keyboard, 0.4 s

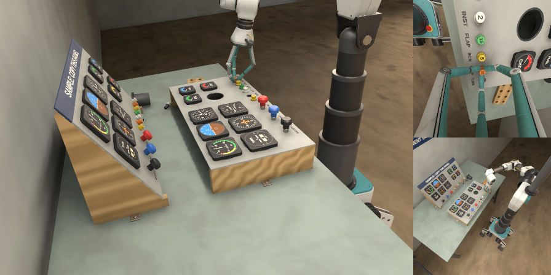R 75 492 1219, -19 98 5, -94 -20 28, 10, tips 0 -10 197, 8 5 198, -13 5 199. Base. Camera 1392, -4 53 85, 100 8 0

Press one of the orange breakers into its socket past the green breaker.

> r4 z4 thumb 0 3 -2 index 3 -1 2 middle -2 -2 1
